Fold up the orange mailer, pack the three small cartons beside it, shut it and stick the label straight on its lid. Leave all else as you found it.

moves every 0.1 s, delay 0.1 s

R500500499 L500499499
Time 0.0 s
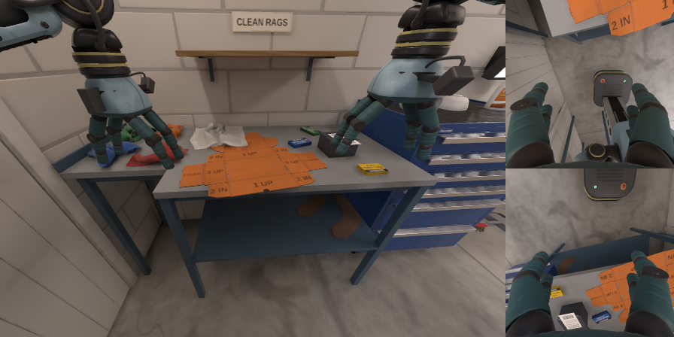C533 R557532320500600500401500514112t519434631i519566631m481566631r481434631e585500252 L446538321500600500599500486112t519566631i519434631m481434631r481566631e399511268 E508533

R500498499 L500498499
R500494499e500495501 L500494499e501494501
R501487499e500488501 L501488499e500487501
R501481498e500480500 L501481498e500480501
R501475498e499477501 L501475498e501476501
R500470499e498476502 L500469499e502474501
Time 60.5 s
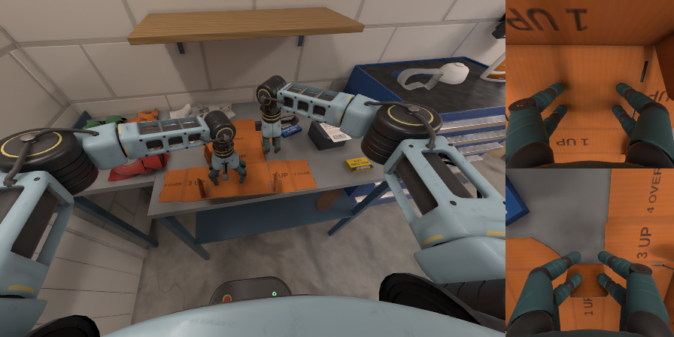C552 R518613366507600502509501400023t519480631i519519631m481519631r481480631e566551311 L478623337500600500401500490071t519544631i519457631m481458631r481543631e417552294 E494552

hold
R503500500
hold
hold
hold
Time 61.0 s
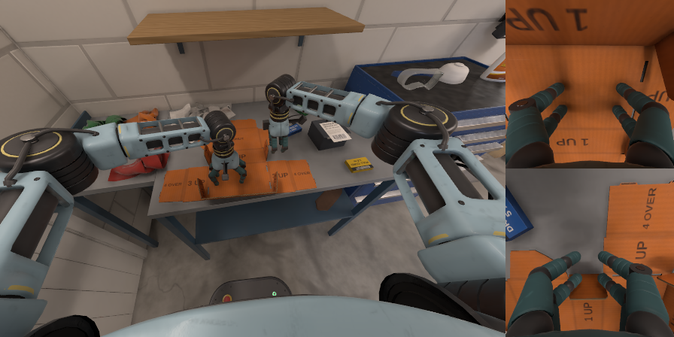C552 R523613366507600501509501400023t519480631i519519631m481520631r481480631e571550310 L478623337500600500401500490071t519544631i519457631m481458631r481543631e417552294 E494552

hold
R498497505502514503500t500498500i500502500m500502500r500498500
R497494509505528507500t500497500i500503500m500503500r500497500
R498492511507537509500i500503500
R498491511508539509500t500498500i500503500m500503500r500497500e511495497 Le500504500
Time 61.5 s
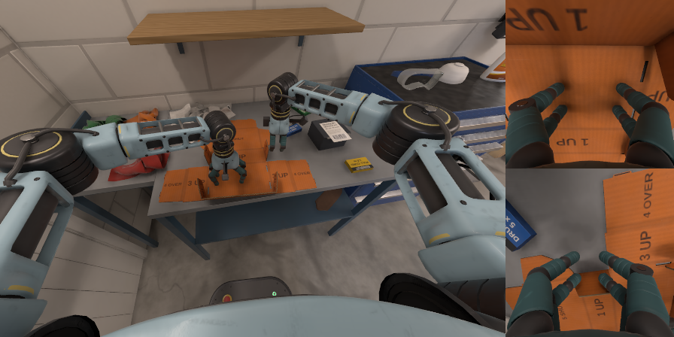C552 R522612368502600504487504401027t519478631i519521631m481521631r481478631e572550310 L478623337500600500401500490071t519544631i519457631m481458631r481543631e417552294 E494552

R499491511508540509500e512495497
R499491511507540510500t500498500i500503500m500502500r500498500e512496497 Le500506500
R500491511507539510500i500502500e512496496
R501492510507539510500t500498500i500502500m500502500r500498500
R501491509507539509500
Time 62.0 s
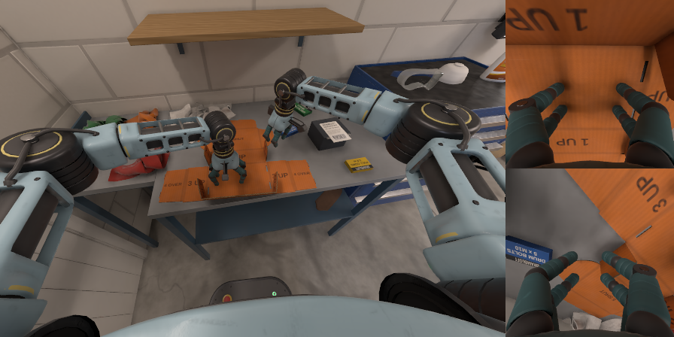C552 R522608373494598518431509428033t519476631i519525631m481524631r481476631e577549309 L478623337500600500401500490071t519544631i519457631m481458631r481543631e417553294 E494552

R501492508508540509500r500499500
R501493507508540509500
R496494505507538509500
R479495502505527507500
R463496499503514504500
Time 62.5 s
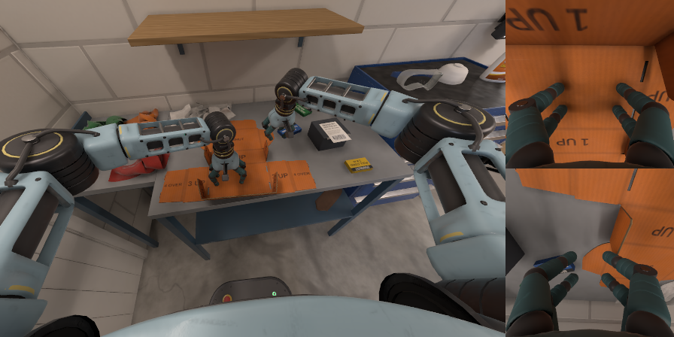C552 R522605377496595532402502482035t519475631i519525631m481525631r481475631e580548308 L478623337500600500401500490071t519544631i519457631m481458631r481543631e417553294 E494552

R466498498
R481501499500501500500t500505500i500495500m500495500r500505500
R494509500
R499517500
R499522500t500506498i500491498m500492498r500508498
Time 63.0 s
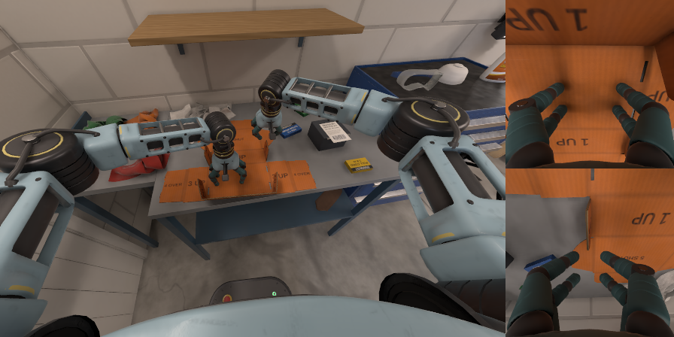C552 R512605376496594534401500489027t519479631i519522631m481522631r481478631e573548310 L478623337500600500401500490071t519544631i519457631m481458631r481543631e417553294 E494552

R499522500t500501500i500499500m500499500r500501500
R499515500
R500508500t500503501i500497501m500497501r500503501
hold
Rt500505500i500495500
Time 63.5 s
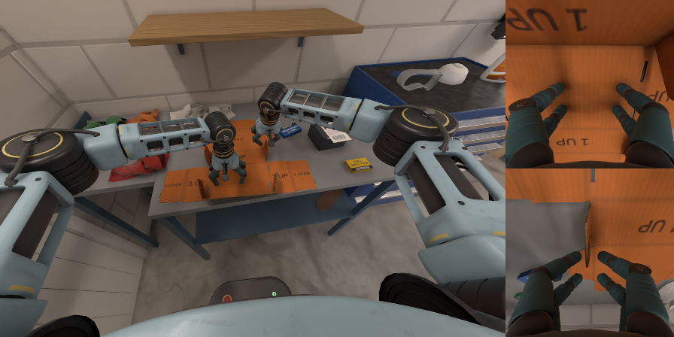C552 R512612376496594534401500489019t519482631i519518631m481518631r481482631e572551310 L478623337500600500401500490071t519544631i519457631m481458631r481543631e417553294 E494552

Rt500505500i500494500m500495500r500505500
Rt500505500i500494500m500495500r500505500
Rt500505500i500495500m500495500r500505500
Rt500505500i500494500m500495500r500505500
Rt500505500i500494500m500495500r500505500
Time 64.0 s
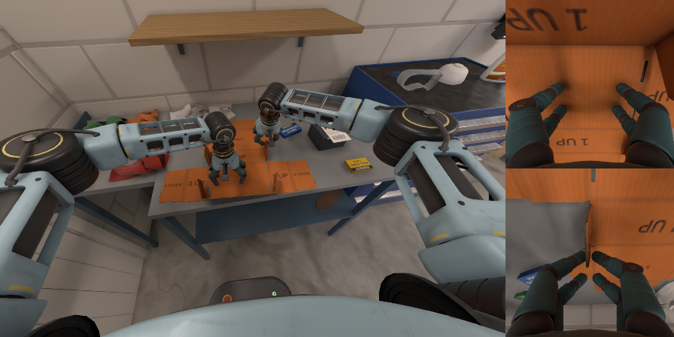C552 R512612376496594534401500489004t519490631i519510631m481511631r481489631e572551310 L478623337500600500401500490071t519544631i519457631m481458631r481543631e417553294 E494552

Rt500505500i500495500m500495500r500505500
Rt500500499i500500499m500495500r500505500
R499501500t500510495i500485492m500488494r500513494
Rt500518489i500472482m500476484r500525484
Rt500524485i500464474m500467475r500533475
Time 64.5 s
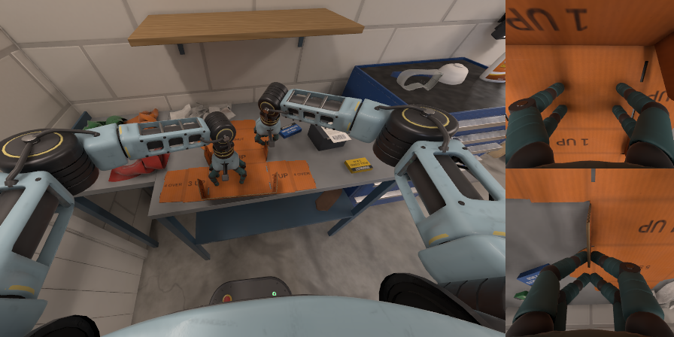C552 R512613376496594534401500489000t519493631i519507631m481506631r481494631e572551310 L478623337500600500401500490071t519544631i519457631m481458631r481543631e417553294 E494552

Rm500469476
Rr500531476
R500498498501500500500
R499493493502500500500
R499488486504500500500
R500486480505500500500e517489495
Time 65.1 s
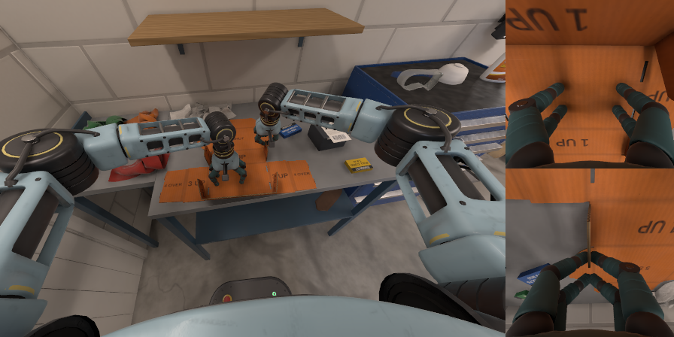C552 R512612375496593535401500489000t519494630i519506631m481505630r481495630e573551309 L478623337500600500401500490071t519544631i519457631m481458631r481543631e417553294 E494552

R501486475505500501500e519487494
R502487470505500501500e520489493
R502490467505500501500
R502495466506500500500
R502500467506500500500
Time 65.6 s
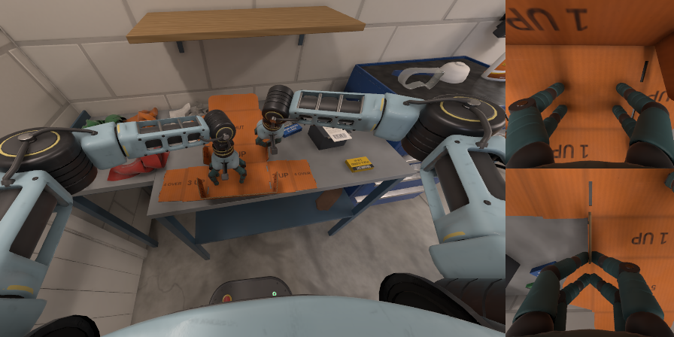C552 R512604365495589545401500489000t518494630i519506631m481505630r481495630e583545306 L478622336500600500400500490071t519544631i519457631m481458631r481543631e417552294 E494552

R502505469505500500500
R502509472504500501500
R502512476503500500500e511517496
R501512481502500500500e508525496 Le500503500
R501509489e506521497
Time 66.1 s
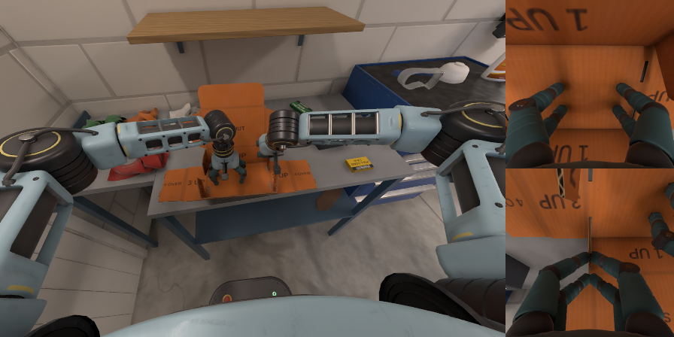C552 R513606352494584553401500489000t518494630i519506631m481505630r481495630e589547304 L478622337500600500400500490071t519544631i519457631m481458631r481543631e417552294 E494552

hold
hold
hold
hold
L496492498t500496500i500507500m500506500r500495500
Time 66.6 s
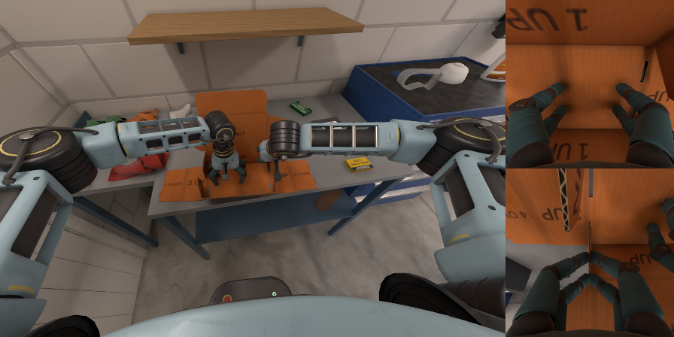C552 R514608350494584555401500489000t518494630i519506631m481505630r481495630e591553303 L478623337500600500400500490071t519544631i519457631m481458631r481543631e417552294 E494552

L493471497t500486499i500521498m500520498r500481498
Rt501522487i499465474 L489452497t500477497i500536493m500536493r500466494
L485447495500500500500t500473494i500538488m500538488r500462489
L475459493t500499501i500495502m500495502r500503502
L465473491i500483505m500483505
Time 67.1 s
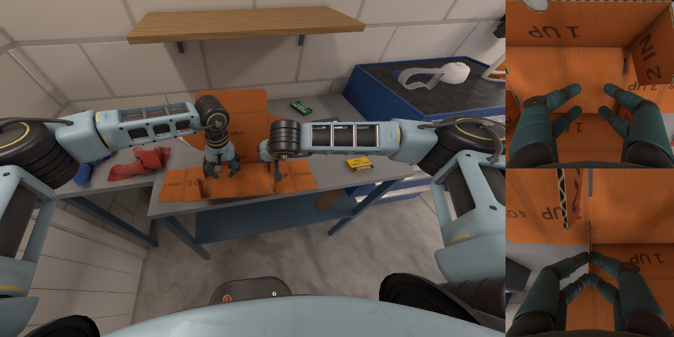C552 R514608349494584554401500489000t518494630i519506631m481505630r481495630e591552302 L475609335500600500400500490019t519522628i519487626m481487626r481515627e412546292 E494552

L456484490
L455489490500499500500
L468494492
Lr500501500
hold
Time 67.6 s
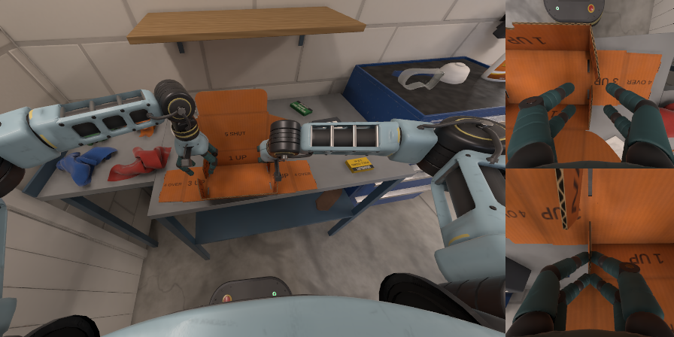C552 R514608349494584554401500489000t518494630i519506631m481505630r481495630e591552302 L458601331501600501401501489043t519530631i519471631m481471631r481530631e399542283 E494552

hold
hold
hold
hold
R500503499 L500499499
Rt500521488i499465473
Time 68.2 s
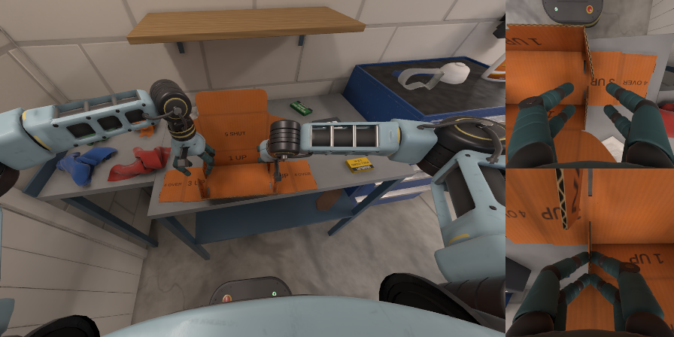C552 R514608349494584554401500489000t518494630i519506631m481505630r481495630e591552302 L457601331500600500401500489044t519530631i519470631m481470631r481530631e398542282 E494552

hold
L500500499
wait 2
L501513499t500498500i500503500m500503500r500497500
L502526500500501500500t500494499i500509499m500508499r500491498
L503532500t500495500i500505500m500505500r500494500
